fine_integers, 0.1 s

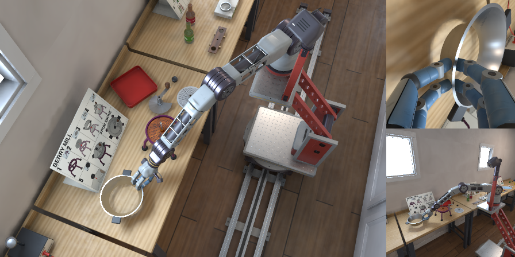R 604 790 68, 35 60 -72, 37 62 69, 0, tips 19 -4 145, 18 8 146, -18 7 146, -18 -5 146. Base. Camera 156 1130 1703, 17 -39 -91, -94 -35 -2
60360,79008,6822,7267,26503,10681,0,1886,-411,14542,1842,782,14577,-1842,750,14567,-1842,-513,14570,0,0,0

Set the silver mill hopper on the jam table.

60330,78966,6534,7257,26422,10821,0,1843,2210,12818,1842,-3212,11678,-1842,-3003,11818,-1842,3197,11866,1,-22,0
